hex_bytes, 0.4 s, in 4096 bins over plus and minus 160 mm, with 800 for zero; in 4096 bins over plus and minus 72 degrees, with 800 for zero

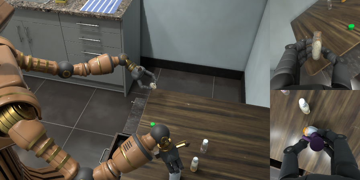R 162 1053 673, 32 95 2, 24 -6 -97, 29, tips 0 -22 145, 23 15 145, 0 25 147, -23 13 145. L 91 1062 1220, 75 47 -47, -66 45 -60, 19, tips 0 23 144, 23 -14 146, 0 -14 146, -23 -12 147. Camera 1931, -1 67 74, 100 1 0

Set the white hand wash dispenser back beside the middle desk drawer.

8217DA8078038017F8E3A8007F180280080080080083281980081F80E7EA7EB7EA8037FE7FEF6B800800800800800800800800800800800800
